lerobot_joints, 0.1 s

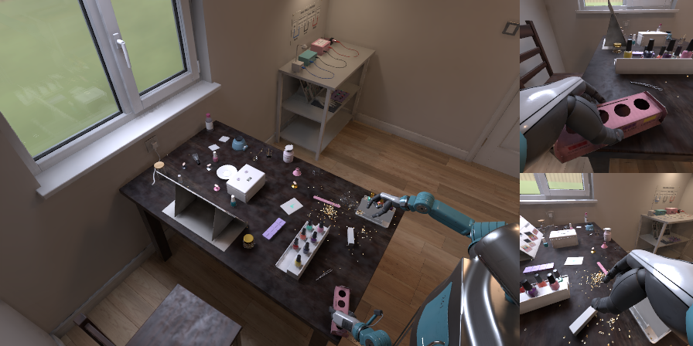R joints -30 35 36 122 42 -50 60, 380 -469 942, 50 41 -77, 63 -77 0, 22, tips 15 21 125, 15 72 125, 6 44 74. L joints -1 5 -42 97 -17 -38 76, 375 -51 777, 13 -63 -77, -98 -20 0, 34, tips 15 -13 124, 16 -81 125, 6 -44 72. Torso joints 355. Base. Camera 454 541 2058, 31 -64 -71, -90 -44 0
{"right_j1.pos": -29.6, "right_j2.pos": 34.6, "right_j3.pos": 35.8, "right_j4.pos": 122.4, "right_j5.pos": 42.3, "right_j6.pos": -49.6, "right_j7.pos": 59.6, "right_grip.pos": 23, "right_thumb_x.pos": 14.9, "right_thumb_y.pos": 20.8, "right_thumb_z.pos": 124.7, "right_index_x.pos": 15.2, "right_index_y.pos": 72.1, "right_index_z.pos": 125.1, "right_middle_x.pos": 6.3, "right_middle_y.pos": 43.5, "right_middle_z.pos": 74.1, "left_j1.pos": -1.1, "left_j2.pos": 5.4, "left_j3.pos": -42.1, "left_j4.pos": 96.9, "left_j5.pos": -17.3, "left_j6.pos": -38.3, "left_j7.pos": 76.3, "left_grip.pos": 36, "left_thumb_x.pos": 15.4, "left_thumb_y.pos": -13.1, "left_thumb_z.pos": 124.2, "left_index_x.pos": 15.6, "left_index_y.pos": -81.0, "left_index_z.pos": 125.3, "left_middle_x.pos": 6.2, "left_middle_y.pos": -43.8, "left_middle_z.pos": 71.7, "t1.pos": 355.4, "forward.pos": 0.0, "left.pos": 0.0, "turn_left.pos": 0.0}

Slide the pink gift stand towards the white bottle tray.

{"right_j1.pos": -29.6, "right_j2.pos": 34.6, "right_j3.pos": 35.8, "right_j4.pos": 122.4, "right_j5.pos": 42.3, "right_j6.pos": -49.6, "right_j7.pos": 59.6, "right_grip.pos": 23, "right_thumb_x.pos": 14.7, "right_thumb_y.pos": 20.9, "right_thumb_z.pos": 124.7, "right_index_x.pos": 14.5, "right_index_y.pos": 72.0, "right_index_z.pos": 125.2, "right_middle_x.pos": 6.3, "right_middle_y.pos": 43.4, "right_middle_z.pos": 74.1, "left_j1.pos": 0.1, "left_j2.pos": 5.6, "left_j3.pos": -43.3, "left_j4.pos": 100.0, "left_j5.pos": -15.0, "left_j6.pos": -41.9, "left_j7.pos": 74.3, "left_grip.pos": 20, "left_thumb_x.pos": 15.4, "left_thumb_y.pos": -26.0, "left_thumb_z.pos": 123.2, "left_index_x.pos": 15.6, "left_index_y.pos": -69.1, "left_index_z.pos": 124.3, "left_middle_x.pos": 6.2, "left_middle_y.pos": -43.8, "left_middle_z.pos": 68.7, "t1.pos": 355.5, "forward.pos": 0.0, "left.pos": -0.2, "turn_left.pos": 0.0}
